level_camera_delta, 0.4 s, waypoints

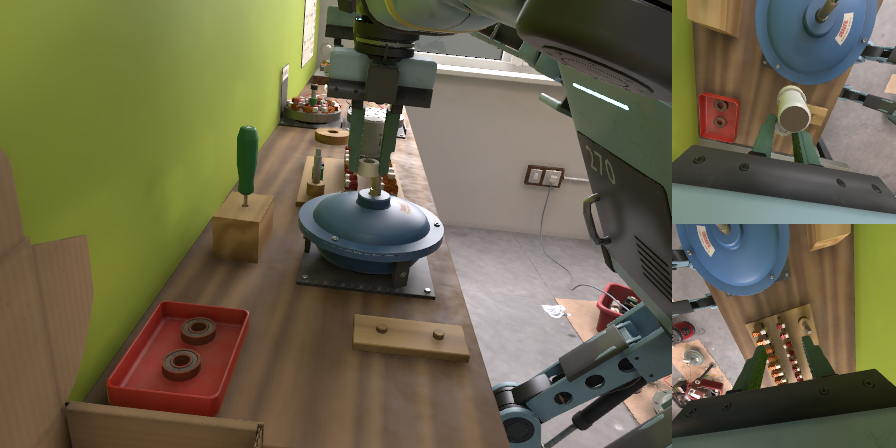R 45 145 909, -1 100 1, -99 -1 10, 50. L 55 177 569, -1 100 1, 100 1 -4, 24. Base. Camera 387, 4 42 91, 100 -9 0

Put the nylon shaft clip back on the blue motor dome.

R567493577500500499500 L520501600500499500477
